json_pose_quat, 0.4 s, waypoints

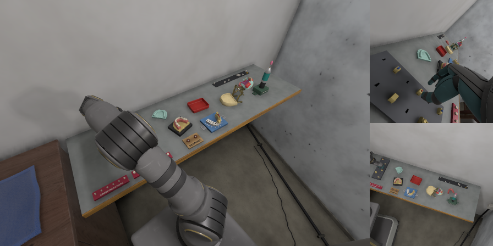R 503 -21 60, 0 -2 -100, -8 -100 2, 12, tips 12 22 104, 13 57 105, 5 37 62. Base. Head -39 48. Camera 1 109 608, 52 -43 -74, -63 -78 0
{"arm": {"position": [0.503, -0.021, 0.060], "rotation": [0.008, 0.999, -0.042, 0.001], "gripper": 0.012, "thumb": [0.012, 0.022, 0.104], "index": [0.013, 0.057, 0.105], "middle": [0.005, 0.037, 0.062]}, "base": [0.000, 0.000, 0.000], "head": [-0.682, 0.830]}

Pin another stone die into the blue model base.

{"arm": {"position": [0.503, -0.022, 0.028]}}
